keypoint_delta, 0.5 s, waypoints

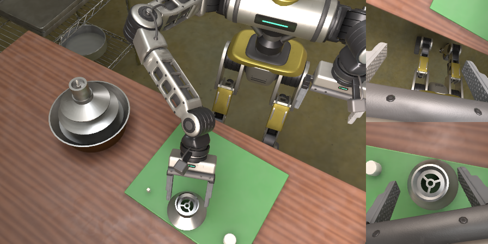R 13 789 280, -11 82 -56, -98 0 18, 85. L 325 607 423, 0 100 0, -94 0 35, 110. Base. Camera 1745, 0 84 54, 100 0 0

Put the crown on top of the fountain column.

R500541500500500500500500500 L500500500 B500500500
